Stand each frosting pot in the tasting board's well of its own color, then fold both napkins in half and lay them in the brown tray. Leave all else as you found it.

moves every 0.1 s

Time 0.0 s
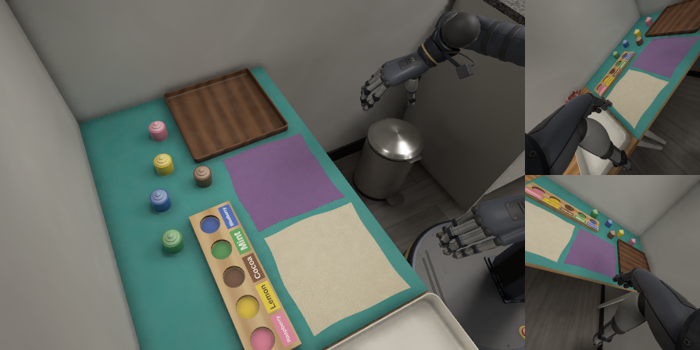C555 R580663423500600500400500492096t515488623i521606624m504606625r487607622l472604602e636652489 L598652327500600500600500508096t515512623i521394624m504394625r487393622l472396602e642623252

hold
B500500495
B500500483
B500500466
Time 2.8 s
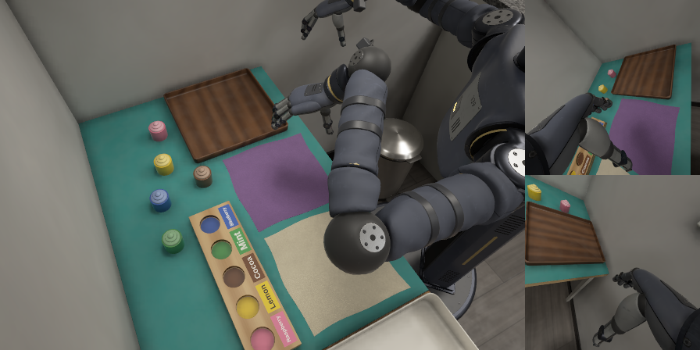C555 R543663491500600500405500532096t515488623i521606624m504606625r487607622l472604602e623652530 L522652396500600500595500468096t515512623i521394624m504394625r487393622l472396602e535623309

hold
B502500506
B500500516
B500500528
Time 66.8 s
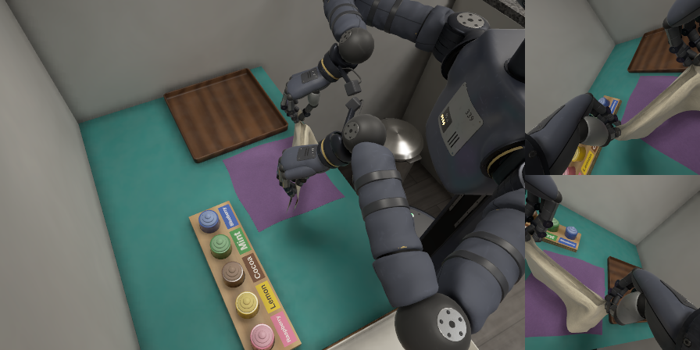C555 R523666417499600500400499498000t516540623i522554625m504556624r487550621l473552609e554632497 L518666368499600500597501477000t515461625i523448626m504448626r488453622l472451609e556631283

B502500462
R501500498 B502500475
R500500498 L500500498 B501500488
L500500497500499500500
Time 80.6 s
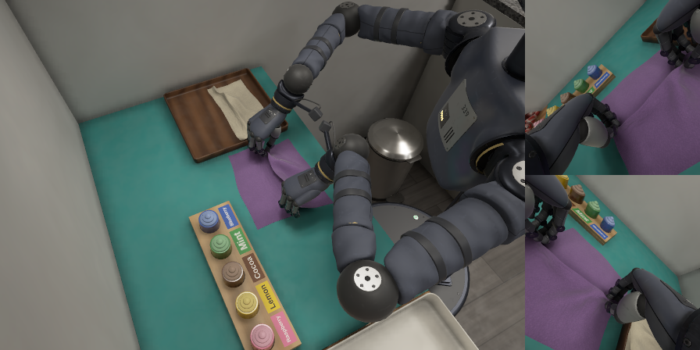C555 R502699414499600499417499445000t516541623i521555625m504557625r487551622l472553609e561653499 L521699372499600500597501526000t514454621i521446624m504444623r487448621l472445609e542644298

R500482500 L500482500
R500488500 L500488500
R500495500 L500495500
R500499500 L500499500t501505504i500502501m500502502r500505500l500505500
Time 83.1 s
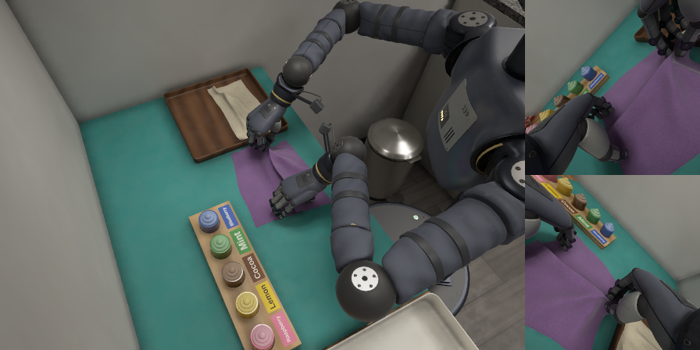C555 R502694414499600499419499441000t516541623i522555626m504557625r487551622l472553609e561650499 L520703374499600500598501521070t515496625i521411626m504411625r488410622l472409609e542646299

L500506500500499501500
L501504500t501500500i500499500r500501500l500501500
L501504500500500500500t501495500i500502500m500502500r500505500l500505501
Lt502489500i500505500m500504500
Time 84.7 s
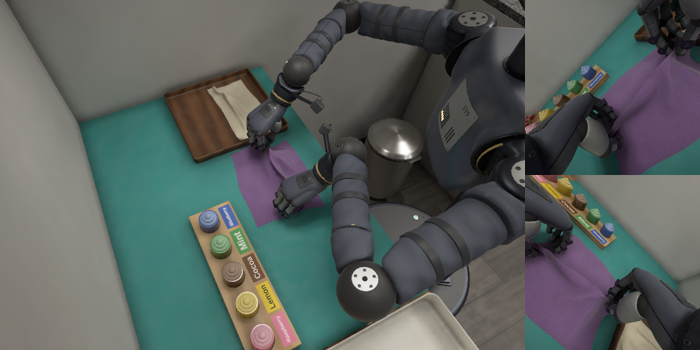C555 R502694414499600499419499441000t516541623i522555626m504557625r487551622l472553609e561650499 L520703374499600500598501522030t515474623i520429624m504429624r488429622l472427610e542647299

Lt501491499i500504500m500504500r500504500l500504500
Lt501492499i500505500m500504500r500504500l501504500
L501499500t500493499i500505500m500504500r500504500l501504500
Lt500494499i500505500m500505500r500504500l500504500
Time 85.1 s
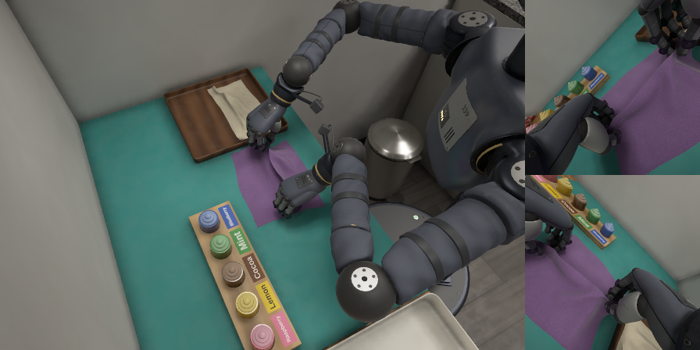C555 R502694414499600499419499441000t516541623i522555626m504557625r487551622l472553609e561650499 L520703373498600499598502522017t516466622i520435624m504433624r488434622l473432610e542647299

Lt500495499i500505499m500505499r500504500l500504500
Lt500496499i500504499r500504500l500504500
Lt499505503i501501501m500503501r500505500l500506500
Lr500505500l500506500
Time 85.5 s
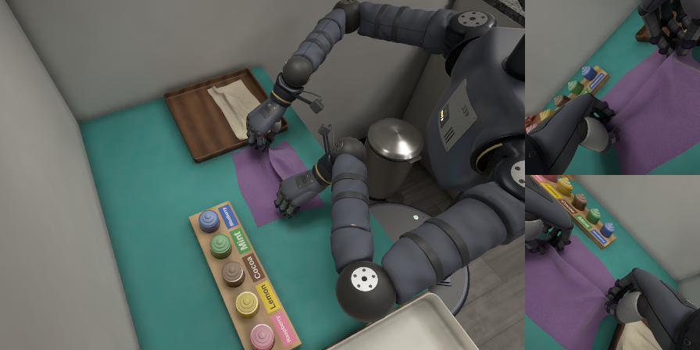C555 R502694414499600499419499441000t516541623i522555626m504557625r487551622l472553609e561650499 L520703374498600499598502522011t516465623i521438624m504438625r488439622l472438610e542647299

Lt499504503i500500502m500502502r500505500l500506500
Lt500498501i500503501m500504501r500505500l500506500
L501499500t500496500i500505500m500505500r500501500l500500499
L501498501i500503499m500502499r500502500l500501499
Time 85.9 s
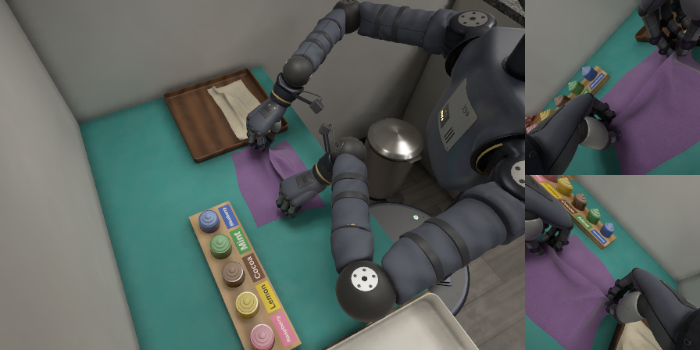C555 R502694414499600499419499441000t516541623i522555626m504557625r487551622l472553609e561650499 L520703374498600499598502522008t515464624i521441626m504442626r488444622l472443609e542647299

L501498501501500499500t500491497i500506498m500503498r500503500l500502500
Lt501486495i499507497m500504498r500504500
hold
hold
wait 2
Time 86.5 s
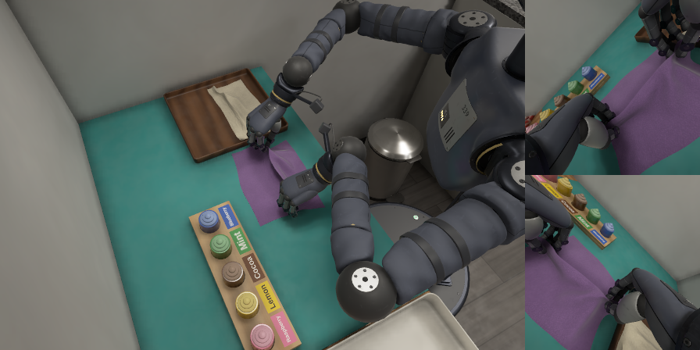C555 R502694414499600499419499441000t516541623i522555626m504557625r487551622l472553609e561650499 L520702374499600500598501522000t515459623i520444624m504444624r488448622l472446610e542646299

hold
L500491500
L500483500
L501481500
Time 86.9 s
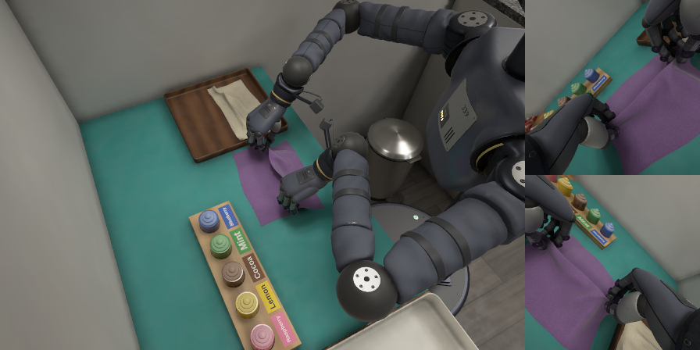C555 R502694414499600499419499441000t516541623i522555626m504557625r487551622l472553609e561650499 L520698374499600500598501522000t515459623i520444624m504444624r488448622l472446610e542645298

L501483500
L500490500
hold
L500500500
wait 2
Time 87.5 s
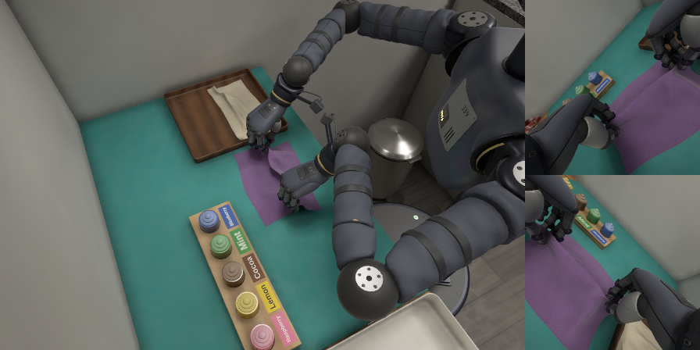C555 R502694414499600499419499441000t516541623i522555626m504557625r487551622l472553609e561650499 L520695374499600500598501522000t515459623i520444624m504444624r488448622l472446610e542643298

R500486500 L500486500
R500471501 L500471499e499482499
R500458501 L501458499
R499453502500501500500e498488501 L500453500e499467501
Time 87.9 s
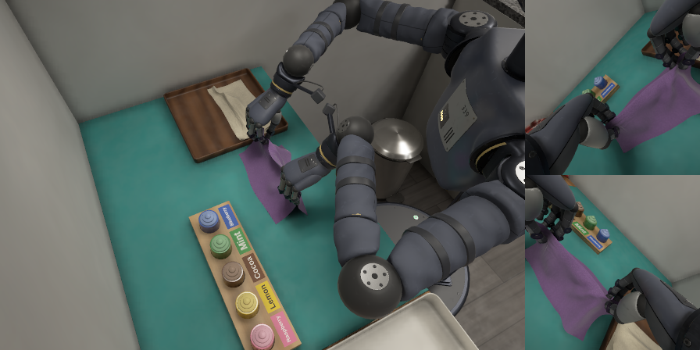C555 R502684414499600499419499441000t516541623i522555626m504557625r487551622l472553609e560646500 L520684373499600500598501522000t515459623i520444624m504444624r488448622l472446610e541637298

R491453506499502502500e498477501 L492454505499501502500e498463506
R481459513497503503500 L482459511499502505500e497468511
R468472521496504506500 L470473519498503507500
R460488526495505508500 L461487525498504510500
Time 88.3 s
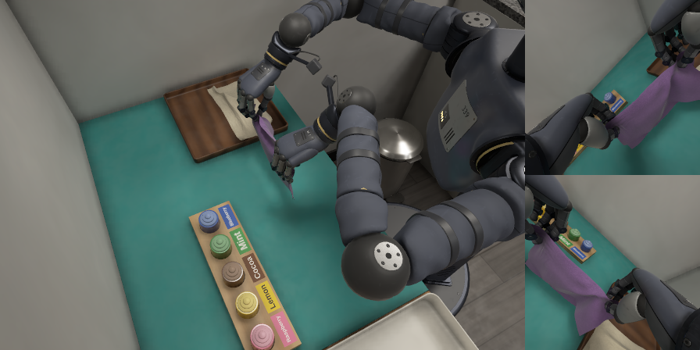C555 R496668418496600497417495444000t516541623i522555626m504557625r487551622l472553609e560639500 L515668376494600499598506520000t515459623i520444624m504444624r488448622l472446610e540624302

R455497528494506510500 L456496529498505511500
R454500529494507510500e505507505 L455500529498506511500e490499523
R455501529494507510500e502505502 L456501528499506512500
R456501528495507510500 L456501528499505513500e491508524
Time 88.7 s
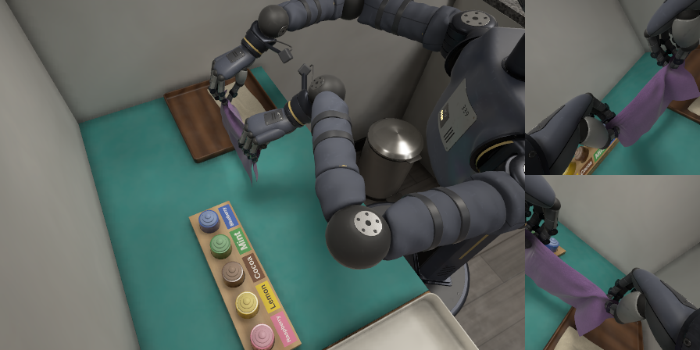C555 R474666431480597489414477454000t516541623i522555626m504557625r487551622l472553609e561641502 L493666390477597497597523511000t515459623i520444624m504444624r488448622l472446610e535624313

R456502528495507511500 L456502528499505512500
R454500528495507511500 L455502529500505512500
R455501528495506511500 L455502529500505512500
R455501528496506511500 L456502528500506512500
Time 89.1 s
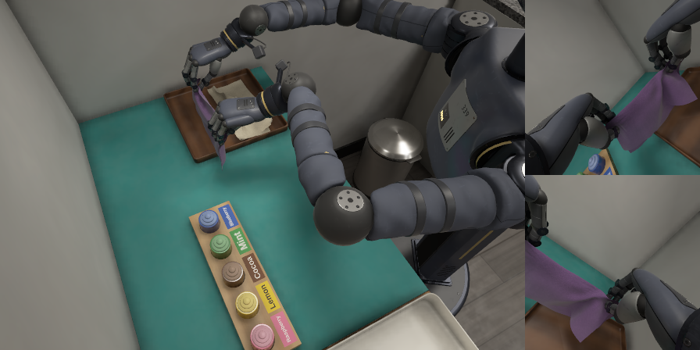C555 R456666442466593485415463463000t516541623i522555626m504557625r487551622l472553609e560645499 L476666401463593498593537505000t515459623i520444624m504444624r488448622l472446610e532628324

R455501528496507511500 L456502528500506513500e496508526
R456501526496507511500 L456503527500505513500e497509528
R462506524497506510500m501496498 L462507525501505511500e498511526
R471511520498505509500 L472512521501504509500e498514523
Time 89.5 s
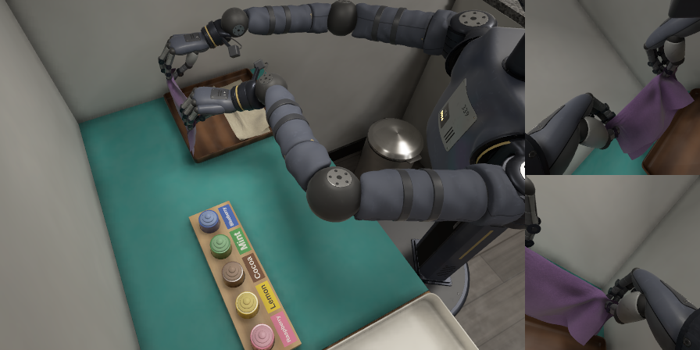C555 R435667455450585483419447475000t516541623i522555626m504557625r487551622l472553609e555648491 L455667414447585501585553497000t515459623i520444624m504444624r488448622l472446610e531632336

R487515513 L487517514e500512515
R501519507 L501521508
R511520507501501498500 L512522507500501498500
R516521507501501496500 L517523508500501496500
